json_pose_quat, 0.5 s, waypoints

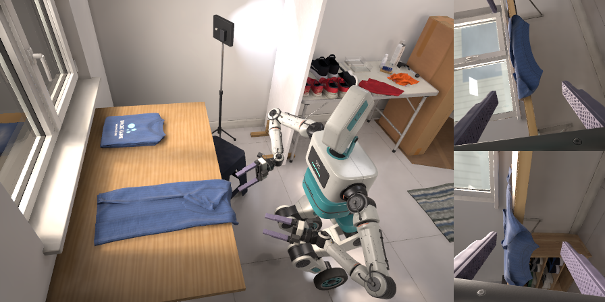R 478 -134 736, 91 37 -16, -18 0 -98, 110. L 406 143 738, 87 -49 -6, -4 5 -100, 110. Base. Camera 791 898 1951, -16 -72 -68, -98 18 5
{"right": {"position": [0.478, -0.134, 0.736], "rotation": [0.548, -0.619, 0.446, -0.344], "gripper": 0.110}, "left": {"position": [0.406, 0.143, 0.738], "rotation": [0.355, -0.359, 0.632, -0.588], "gripper": 0.110}, "base": [0.000, 0.000, 0.000]}

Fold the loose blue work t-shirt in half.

{"right": {"position": [0.477, -0.134, 0.736]}, "left": {"position": [0.456, 0.121, 0.733], "rotation": [0.354, -0.406, 0.630, -0.559]}}
